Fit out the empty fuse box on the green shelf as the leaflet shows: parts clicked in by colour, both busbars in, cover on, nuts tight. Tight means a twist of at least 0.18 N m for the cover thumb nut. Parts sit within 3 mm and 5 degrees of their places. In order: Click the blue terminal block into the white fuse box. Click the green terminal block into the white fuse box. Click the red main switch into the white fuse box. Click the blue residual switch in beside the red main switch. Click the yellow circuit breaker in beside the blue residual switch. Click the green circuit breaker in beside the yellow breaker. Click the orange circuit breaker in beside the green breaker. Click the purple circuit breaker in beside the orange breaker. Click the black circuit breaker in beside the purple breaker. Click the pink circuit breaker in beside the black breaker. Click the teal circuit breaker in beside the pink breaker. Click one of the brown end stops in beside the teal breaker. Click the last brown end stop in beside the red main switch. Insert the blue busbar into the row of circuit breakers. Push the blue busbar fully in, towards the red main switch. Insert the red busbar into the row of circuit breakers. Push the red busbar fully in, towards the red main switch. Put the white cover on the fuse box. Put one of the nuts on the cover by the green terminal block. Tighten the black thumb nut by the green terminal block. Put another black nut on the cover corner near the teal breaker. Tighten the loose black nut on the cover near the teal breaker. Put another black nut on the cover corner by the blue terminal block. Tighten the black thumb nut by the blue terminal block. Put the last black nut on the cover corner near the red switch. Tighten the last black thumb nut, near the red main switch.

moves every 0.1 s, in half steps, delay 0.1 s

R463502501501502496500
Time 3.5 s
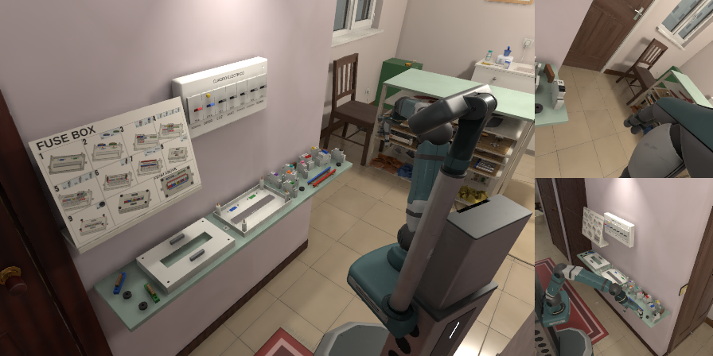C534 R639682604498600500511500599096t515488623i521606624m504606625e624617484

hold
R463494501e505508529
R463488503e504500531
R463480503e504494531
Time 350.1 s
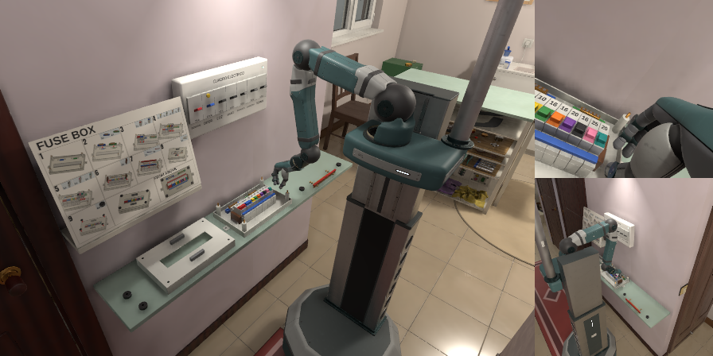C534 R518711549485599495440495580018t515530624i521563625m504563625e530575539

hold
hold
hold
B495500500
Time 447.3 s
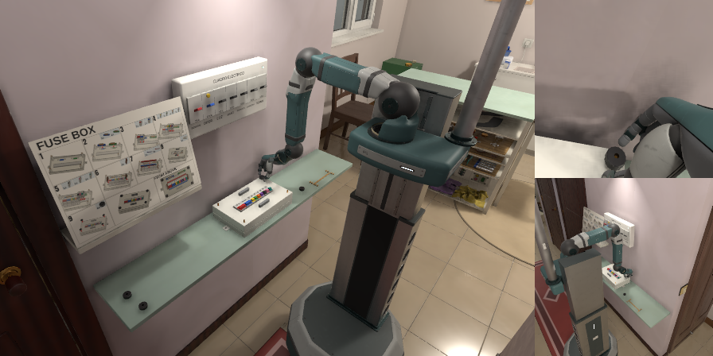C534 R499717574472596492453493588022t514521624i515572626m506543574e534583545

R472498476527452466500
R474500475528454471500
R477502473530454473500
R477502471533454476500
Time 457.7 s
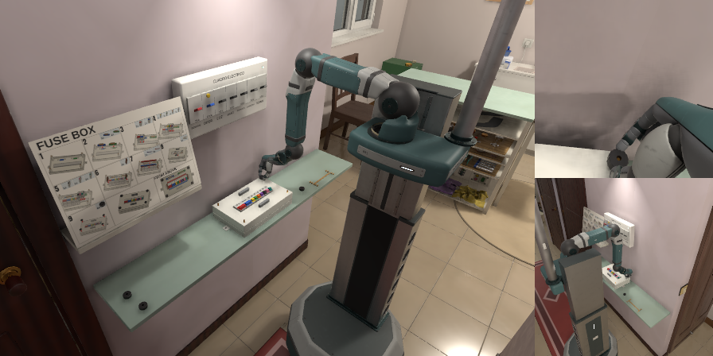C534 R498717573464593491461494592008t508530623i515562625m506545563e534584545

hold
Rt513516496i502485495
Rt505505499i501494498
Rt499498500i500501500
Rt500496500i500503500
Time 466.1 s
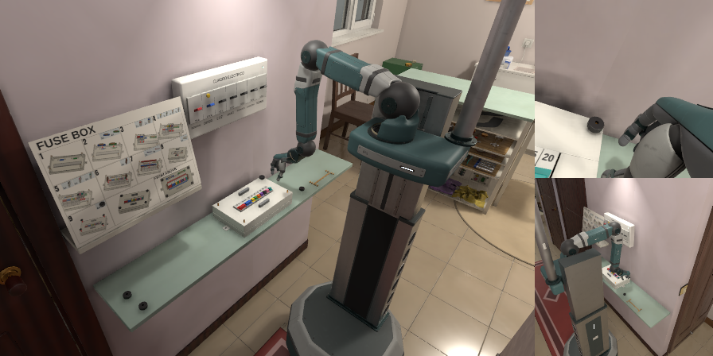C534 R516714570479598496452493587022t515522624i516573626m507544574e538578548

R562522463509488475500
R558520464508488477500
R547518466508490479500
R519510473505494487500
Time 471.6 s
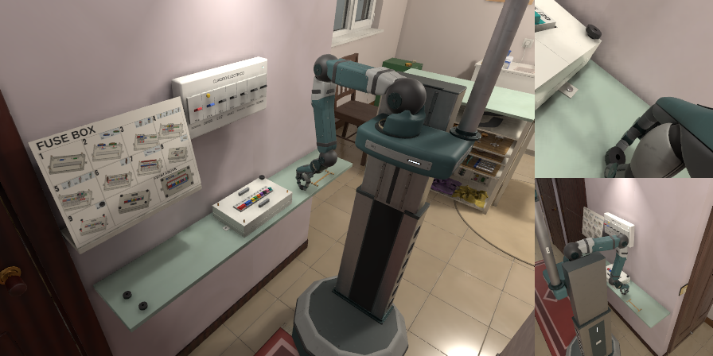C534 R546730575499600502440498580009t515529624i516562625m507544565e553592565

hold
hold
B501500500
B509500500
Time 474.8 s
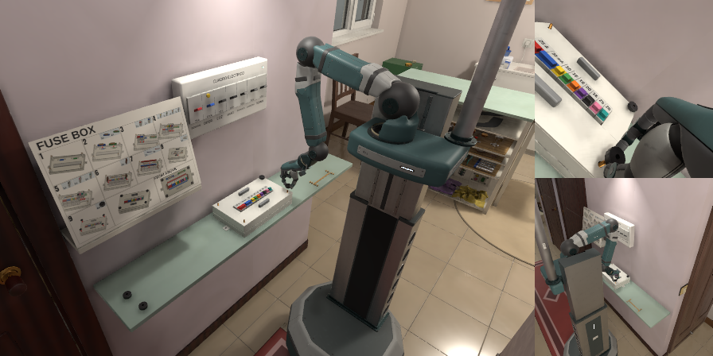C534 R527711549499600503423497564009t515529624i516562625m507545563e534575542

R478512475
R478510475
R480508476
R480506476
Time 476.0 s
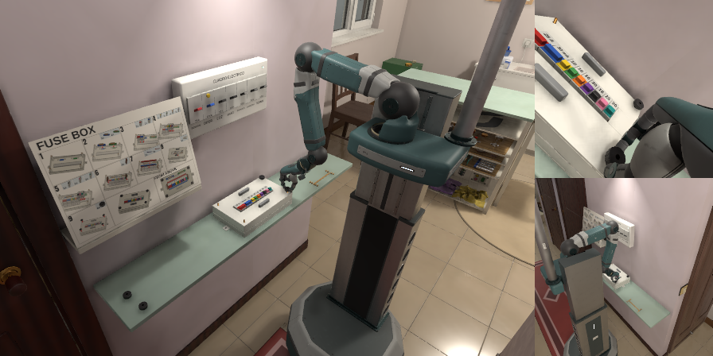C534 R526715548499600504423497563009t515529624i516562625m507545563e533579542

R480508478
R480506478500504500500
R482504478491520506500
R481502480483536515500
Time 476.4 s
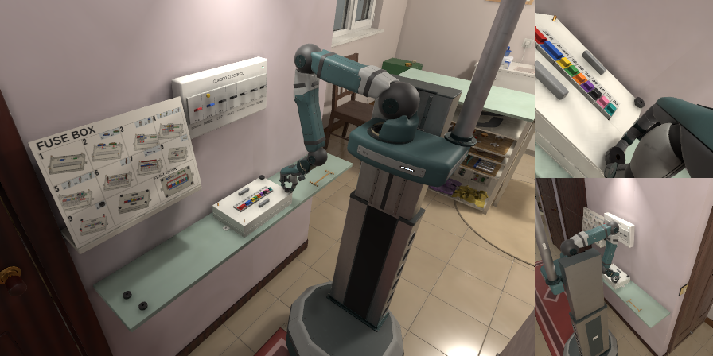C534 R526716549498600503424497565009t515529624i516562625m507545563e533580543

R483502480480544521500
R485502481481544523500
R486504479485542526500
R486504479487538524500
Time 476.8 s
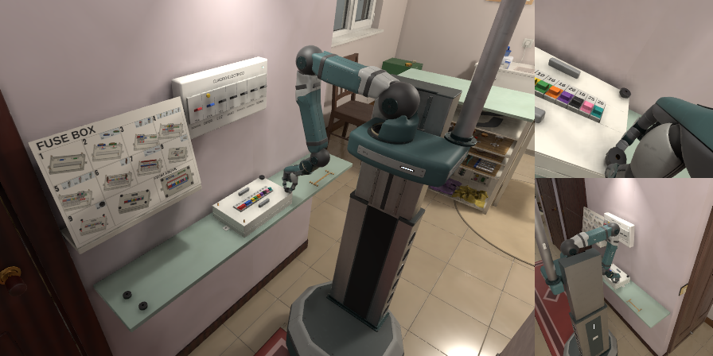C534 R527716549481598491448498585009t514529624i516562625m507545563e534582545

R484502479493524515500
Rt505515496
hold
hold
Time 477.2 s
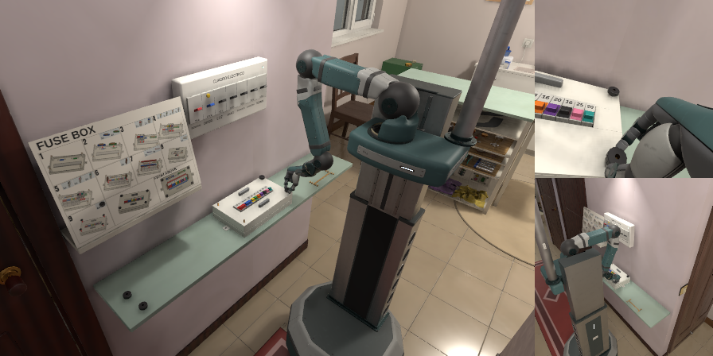C534 R527716549470595489460498592009t514529624i516562625m507545563e535585546

Rt502508498i501492498
Rt499500500i500500501
Rt499498500i500502500
Rt499496500i500504500
Rt500492500i500508499m500500502
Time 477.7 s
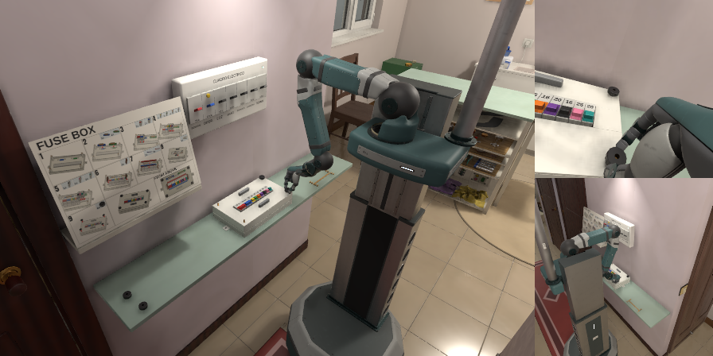C534 R527716549470595489460498592012t515528624i515564626m507545563e535585546

Ri500508499m500499507
Rt501497500m499498507
Ri500502500m499499507
Rm500500505
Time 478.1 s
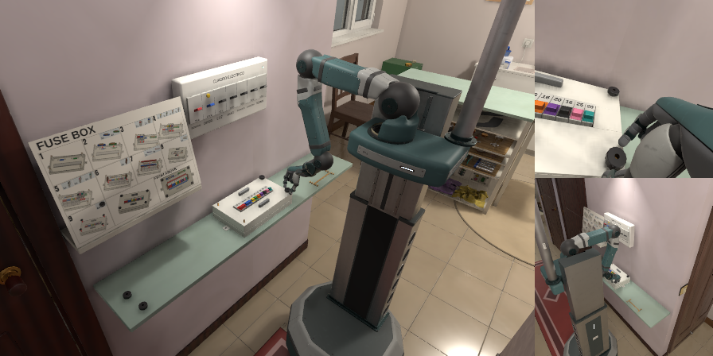C534 R527716549470595489460498592022t515521624i516572625m507544569e535585546

hold
R476502477506492491500m500500502
R474504477513470476500
R472502476521456467500
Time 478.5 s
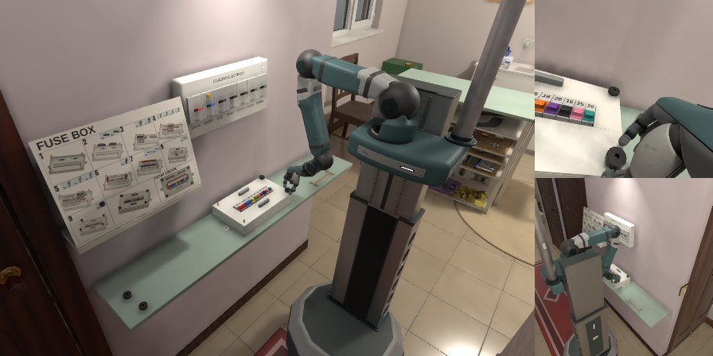C534 R527716549472595490457497590022t515521624i515573625m507543573e535585546

R472502474525450468500
R477502469523458476500
R487502461517472485500
R495502462511488494500
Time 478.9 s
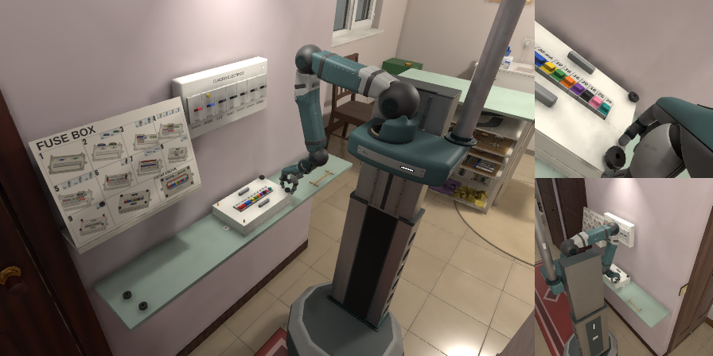C534 R527717549494600499430497571022t515522624i516573625m506543574e533581544

R497502473
R498504479502506498500
R498502479i499496500
R497502475500506498500i499495499
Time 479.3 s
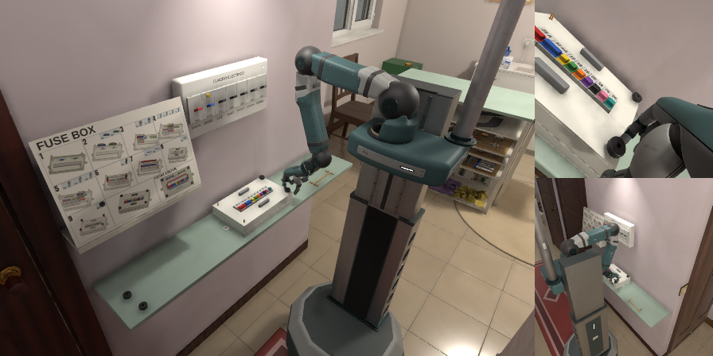C534 R530717548497600504426495567023t515522624i515576626m506543574e534582544

R497502471i500494499
R496502469i501493499
R493502464i501492499
R488502459i501492499
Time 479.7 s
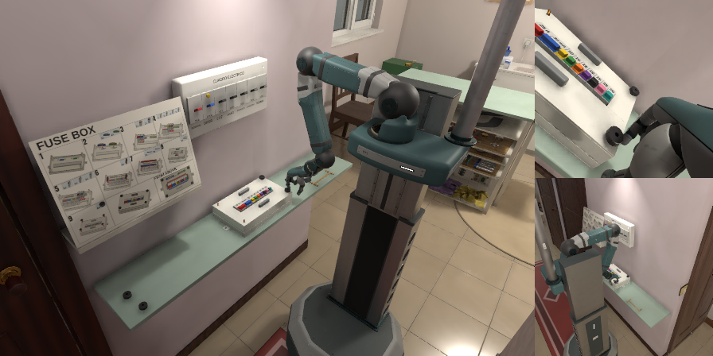C534 R534717547497600504427495569023t515521624i514576625m506543574e535583546

R482502456500498500500i502492499
R478504455i502492500
R470504455502494498500
R465504459502494498500i501499500
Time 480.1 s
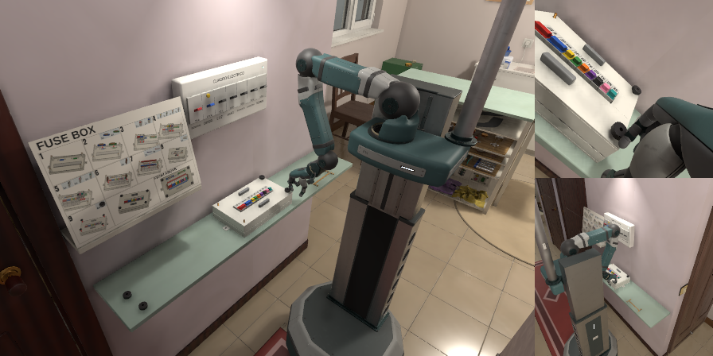C534 R536717544497600503427495568019t515521624i515568624m506543574e534584545

R464502465500494500500i500502500
R463502468500496500500i500504500
R461502470502496500500i500505501
R460502474i499507501
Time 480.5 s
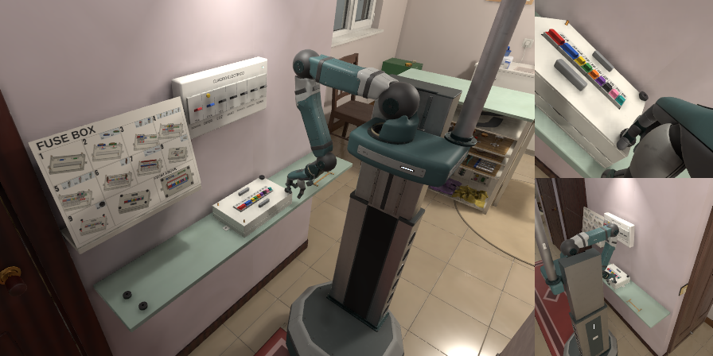C534 R533717541496600503424495565018t515522624i516565624m506543574e531584542

R463502479500498498500i499506501
R464502485i499507501
R467502490i499508501
R471502492502504500500i498508501
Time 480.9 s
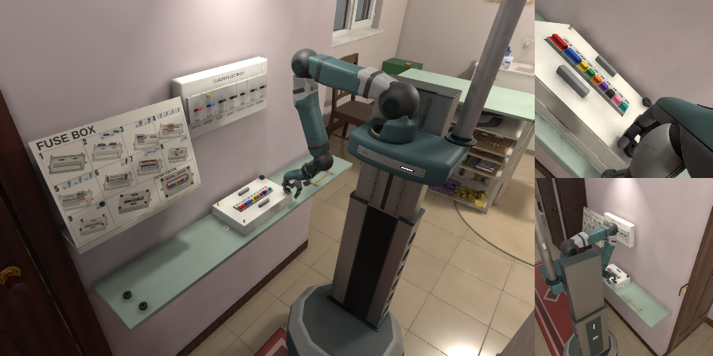C534 R529717541497600503422495563019t515522624i516568625m506543574e530583541

R474502495502506500500i498507501
R480502496500506498500
R487502495500506498500
R491502494502508498500
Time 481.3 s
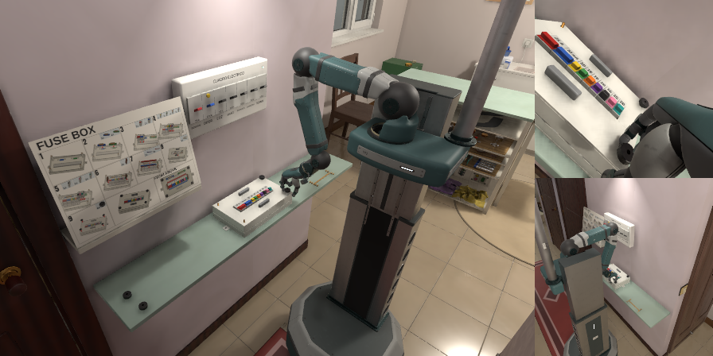C534 R528717544496600503423495564023t515522624i515576626m506543574e531582542

R494502491502508498500i499498499
R496502487500508498500i500497499
R497502483i500496499
R496504477502504498500i500495499
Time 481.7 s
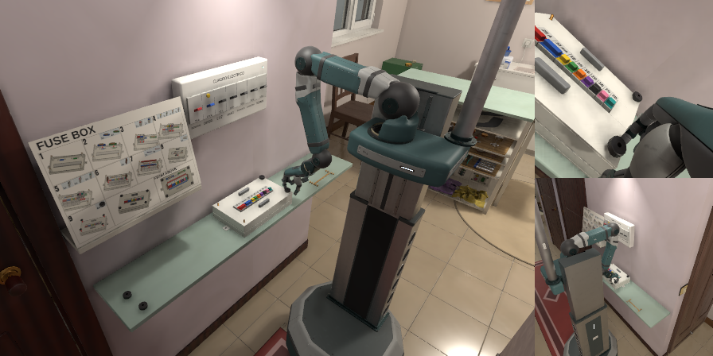C534 R530717547497600503426495567024t515522624i514577626m506543574e534582544

R497504473502504498500i500494499
R494502468i501494500
R491502464i501494500
R487502461500500498500i502493500
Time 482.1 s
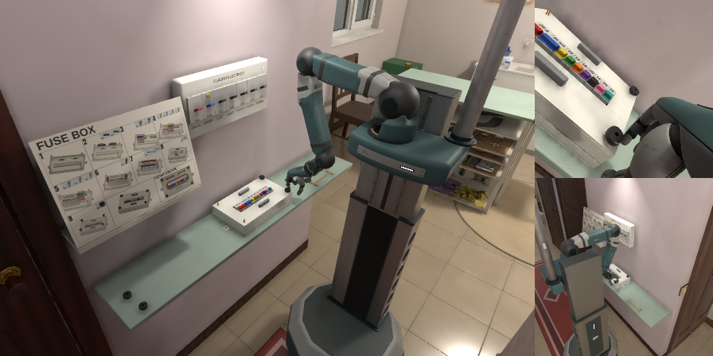C534 R534717547497600504428495569023t515521624i514576625m506543574e535583546

R484502458500498498500i502492499
R478502455502496498500i502492499
R472504454502494498500
R467504459i502497500
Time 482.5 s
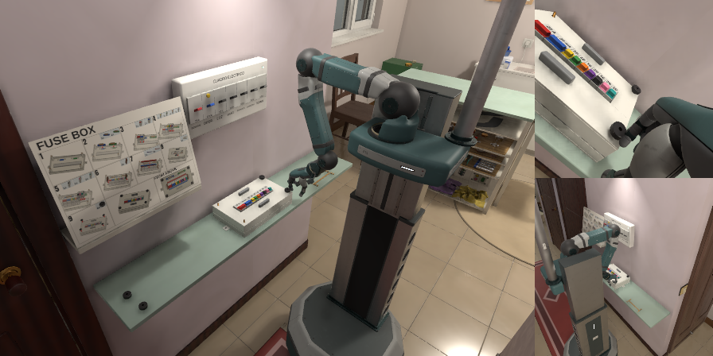C534 R536717544497600503427495568020t515521624i515570625m506543574e534584545

Ri501501500
Ri501503501
Ri500504501
Ri499506501
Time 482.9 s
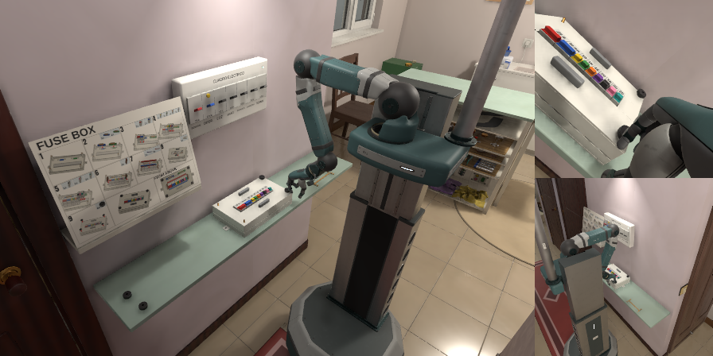C534 R534717542497600503425495566018t515522624i516566624m506543574e532585544

R475502473502500498500i499506501
R469502470502498498500i499507501
R463502470502496498500i499508501
R459504472502496498500
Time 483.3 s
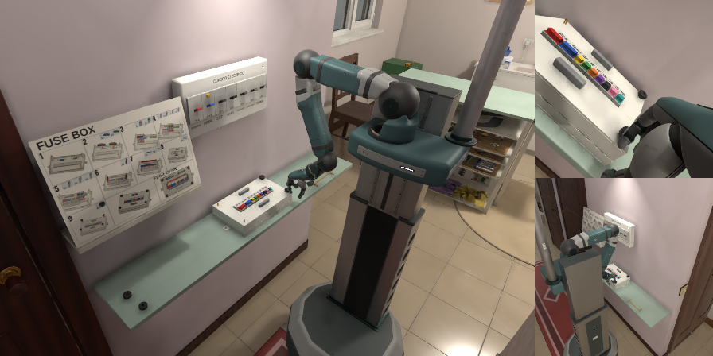C534 R534717541497600503424495565019t515522624i516568625m506543574e532585543

R458504476i499508501
R461504482500500500500i499509501
R464502487i498510501
R465502489i498510501
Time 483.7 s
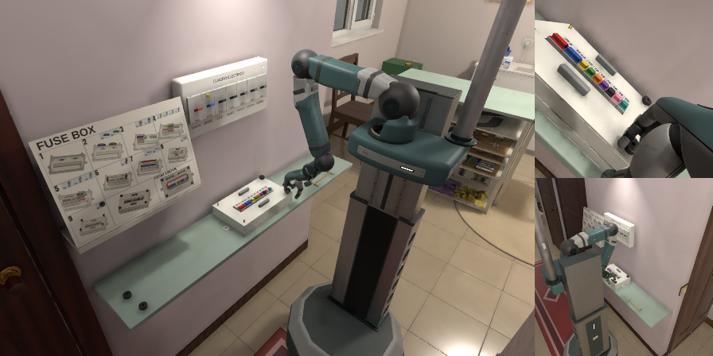C534 R530717541496600503423495563019t515522624i516569625m506543574e530584541

R471502492502502498500
R476502495502504498500i498506500
R480502496500506498500i498503500
R485502495500508498500i499500499
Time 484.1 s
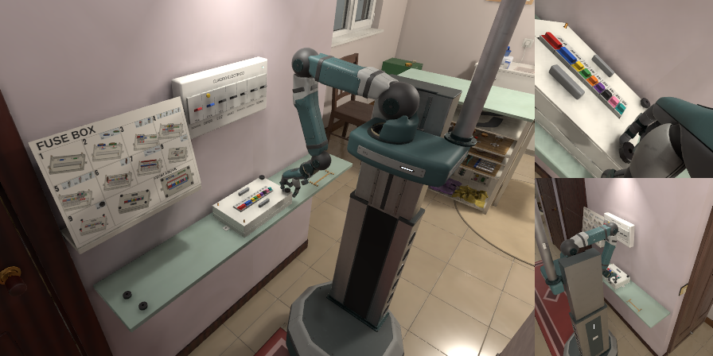C534 R528717543496600503423495563024t515522624i515578626m506543574e531583541

R489502492i500497499
R492502490502506498500i501495499
R494502487502508498500i501494500
R497502483i501493500
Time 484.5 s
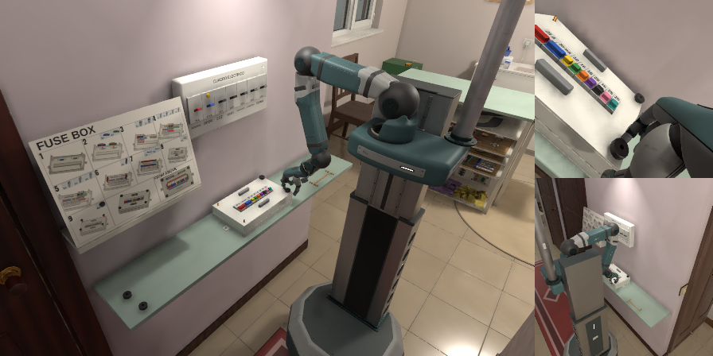C534 R529717547497600503425495566024t515522624i514578625m506543574e533582544

R496502477502506498500i501493500
R497502471i501493499
R496502467i501492499
R493502462500502498500i501491499
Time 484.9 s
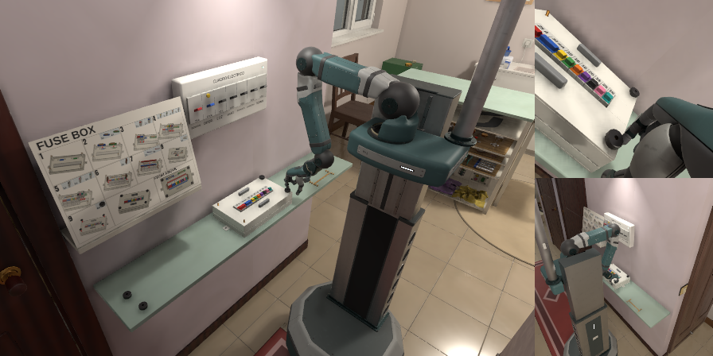C534 R533717547496600504428495569023t515521624i515576626m506543574e535583546

R488502459500500498500
R482504456500498498500i501492499
R476504455502496498500
R472504456502494498500i502497500
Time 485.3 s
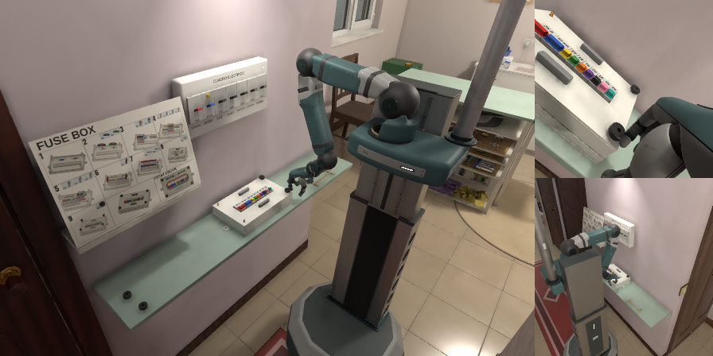C534 R535717545497600503427495569020t515521624i514570625m506543574e534584546

R467504459502494498500
R464502463500494498500i501502501
R462502466500496498500i500503501
R461502470502496500500i499504501
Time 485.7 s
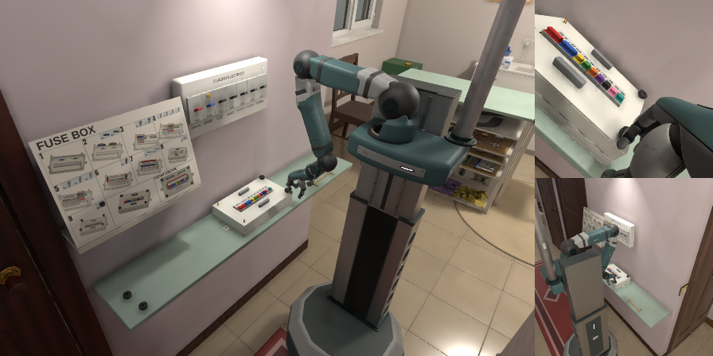C534 R534717541497600503424496565018t515522624i516566625m506543574e532585543

R460502474i499506501
R463502481500498498500i499506500
R466502485500500498500i499506500
R468502488i498508500
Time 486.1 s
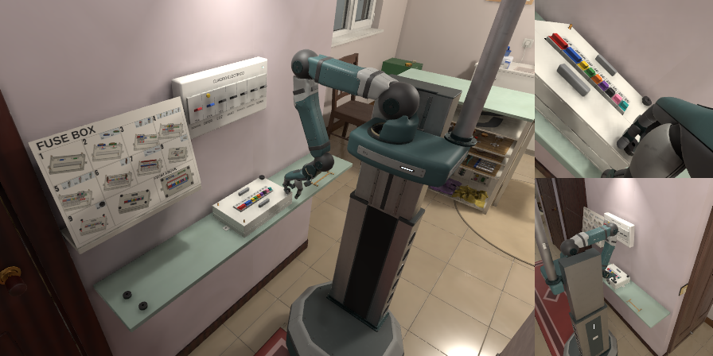C534 R530717541497600503422495563019t515522624i516567625m506543574e530584541

R471502492502504500500
R474502495i498508501
R480502498502506498500
R488502498500508498500
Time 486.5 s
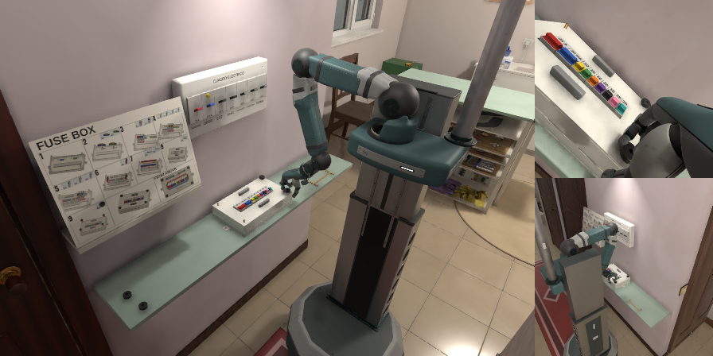C534 R528717543496600503423495563022t515522624i516573625m506543574e530583541

R491502494500508498500
R492502490502508498500i499498500
R494502487i499496499
R497502483502506498500i500495499
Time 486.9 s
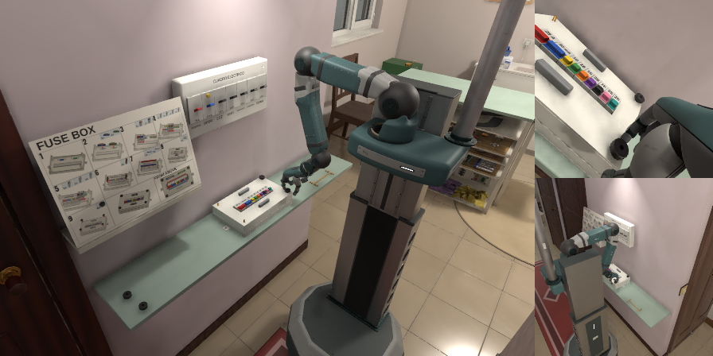C534 R529717547497600503426495567024t515522624i514578626m506543574e533582544

R498502477500506498500
R497502473i501494500
R494502468i501494500
R491502464i501493500
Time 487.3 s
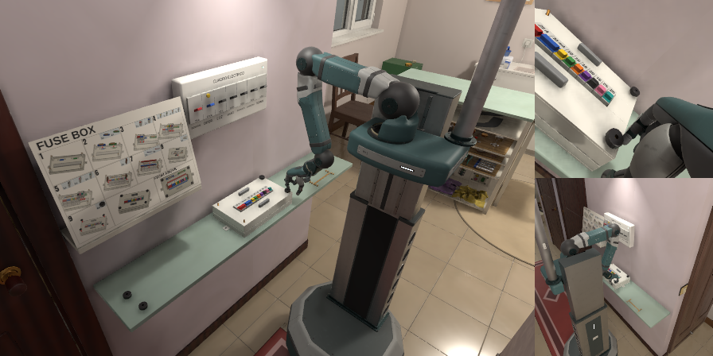C534 R533717547497600503428496569023t515521624i514576625m506543574e535583546

R487504461
R484504458502498498500i502492499
R480504457i502491499
R477504463500498498500i503491499
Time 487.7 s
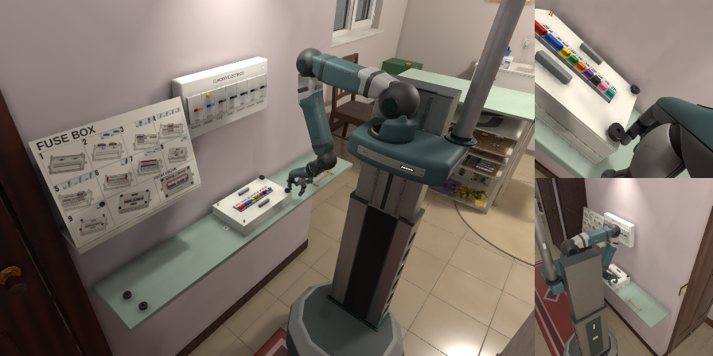C534 R535717545496600503427495569023t515522624i514576626m506543574e535584546

hold
hold
Ri500501500
Ri500503500
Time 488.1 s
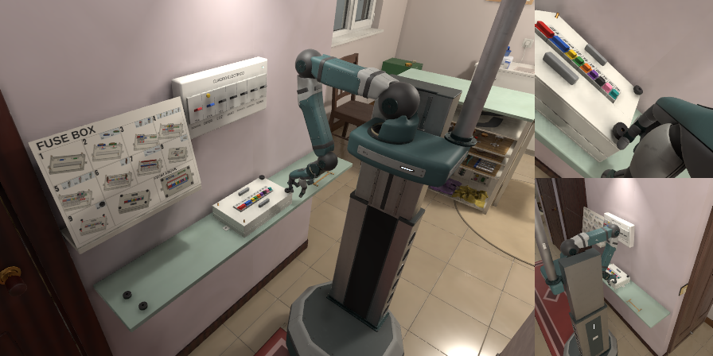C534 R535717544497600503427496568018t515521624i516566625m506543574e534585545

R475502471i500504501
R472502466502496498500i500506501
R466502463502494498500i500506501
R462504462502494500500i500507501
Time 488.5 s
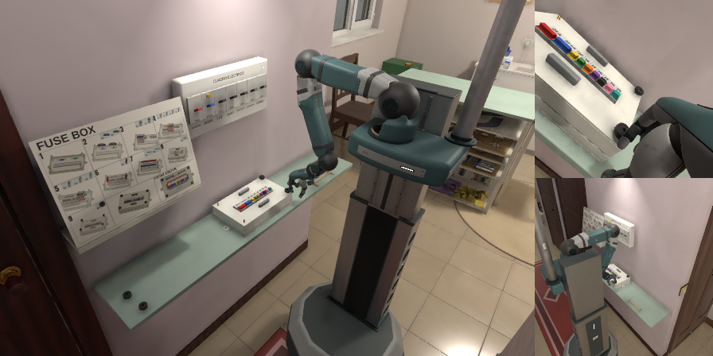C534 R535717542497600503426496567019t515522624i516567625m506543574e533585544

R460504466502496500500
R459504472500496498500i499508501
R459502478500496498500i499508501
R461502482i499509501
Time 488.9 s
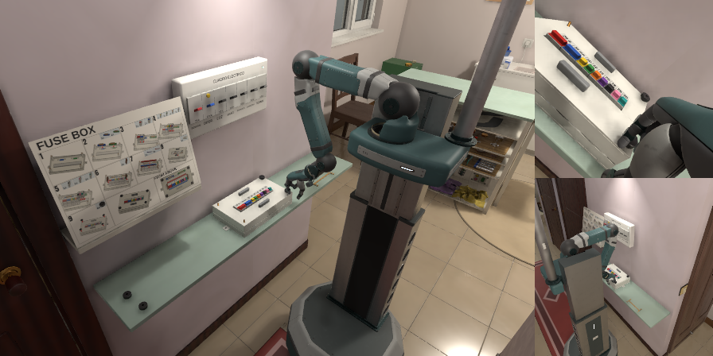C534 R532717540497600503423495564019t515522624i516569625m506543574e531585542

R462502487
R463502491502502500500i498510501
R469502494
R474502495502504498500i498506500
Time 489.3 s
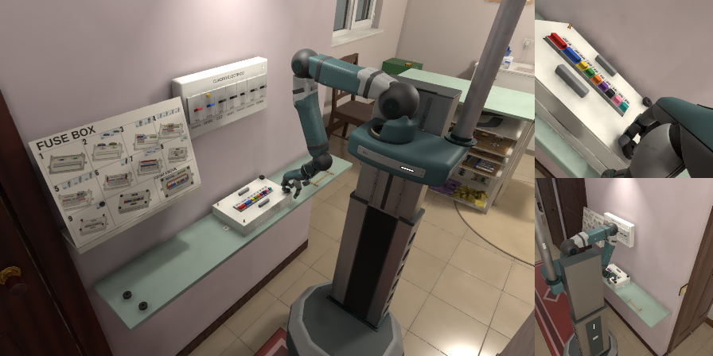C534 R529717542497600503422495563022t515522624i516573626m506543574e530583541

R481502494500506498500i498502499
R485502495500508500500
R489502494502508500500i500497500
R492502490502506498500i500495500
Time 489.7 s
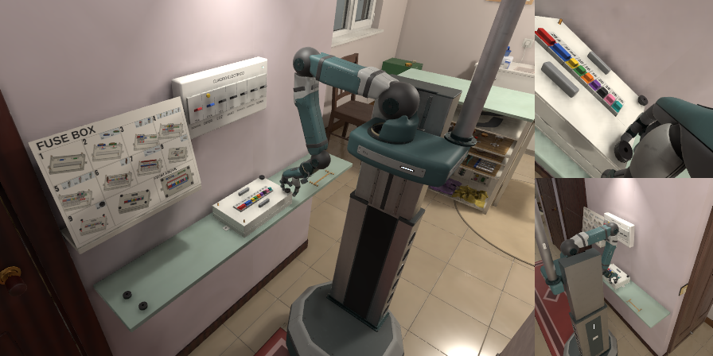C534 R528717545497600503424496565024t515522624i514579625m506543574e532583542

R494502487502506498500i501494500
R495502483500506498500i501494500
R496502477500506498500i501494500
R497502471i501493499
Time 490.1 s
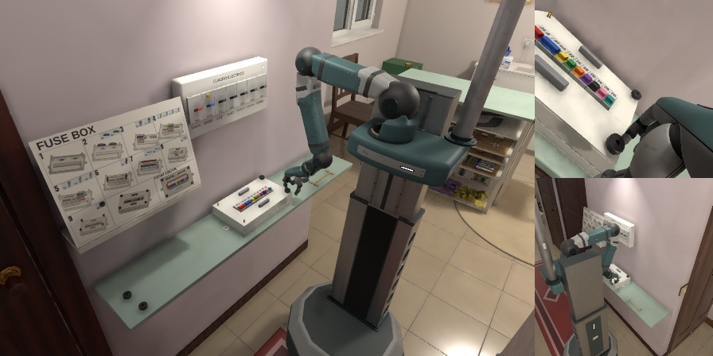C534 R531717548497600503427495568023t515521624i514577626m506543574e534583545

R496502467i501492499
R493502464
R488502459i501492499
R484502456502498498500i501492499
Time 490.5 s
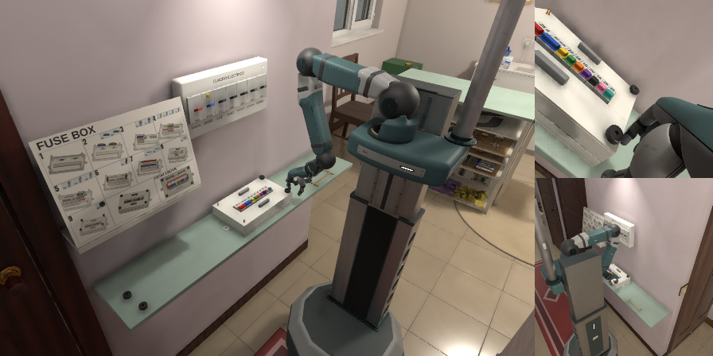C534 R534717546497600503428495569023t515521624i514575626m506543574e535584546

R478504455502496498500i502492499
R470504455502494498500
R465504459502494498500
R462502462500494498500i501502501
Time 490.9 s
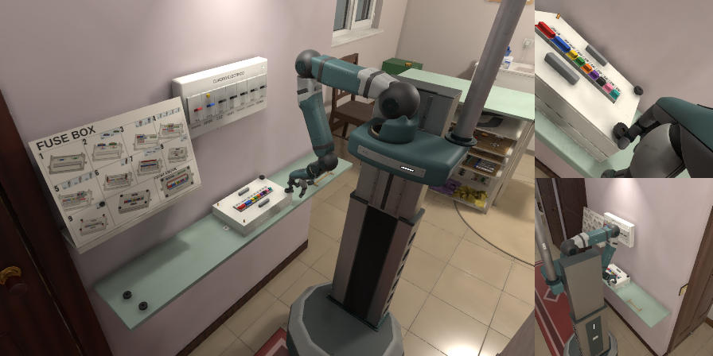C534 R535717543497600503426495567018t515521624i515566624m506543574e533585544

R464502467500496498500i500503501
R463502470502496500500i500504501
R460502474502496500500i499506501
R461502478i499507501
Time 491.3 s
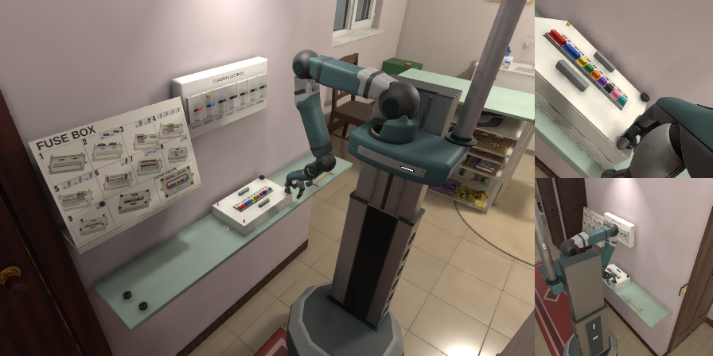C534 R532717541496600503423495564018t515522624i516566625m506543574e531585542

R465502483
R467502490i499508500
R471502492500504498500
R474502495i498508500
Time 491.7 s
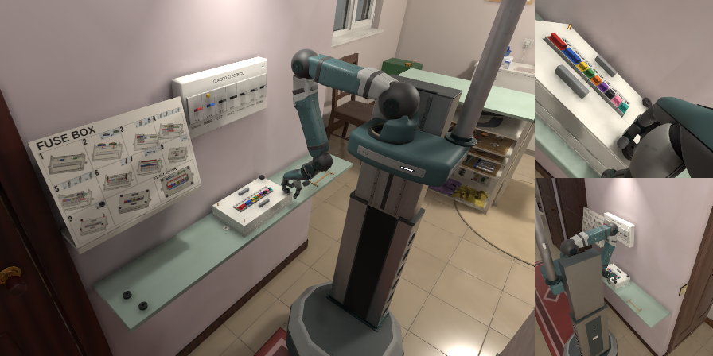C534 R529717542496600503422495563019t515522624i516569625m506543574e530584541

R480502498502506498500i498506501
R484502501502508498500i498504501
R478502498505500495500i498501500
R469500494511484488500i499498500
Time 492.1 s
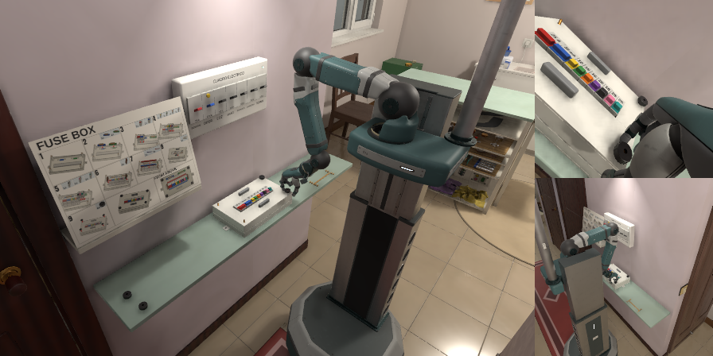C534 R528717546497600503424495565024t515522624i515577626m506543574e532582542

R466500487518468481500i501496499
R472500478527456479500i501496500
R477502471532454482500
R480502468533456486500i500498500
